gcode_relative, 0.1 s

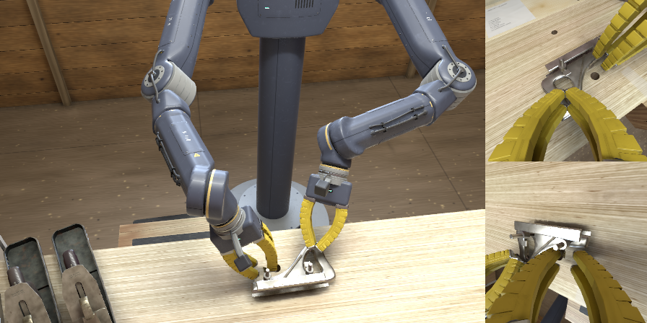R 815 -132 30, 11 43 -90, 9 -90 -42, 20. L 778 -15 34, 66 -27 -70, -38 -93 0, 0. Camera 1345 -196 880, -70 3 -71, 5 100 -1

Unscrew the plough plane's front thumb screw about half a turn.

T1 G91 G1 X0.6 Y1.7 Z1.1 A0.0 B0.0 C0.0 S0.0
T2 G91 G1 X0.0 Y0.0 Z0.0 A0.0 B0.0 C0.0 S0.4
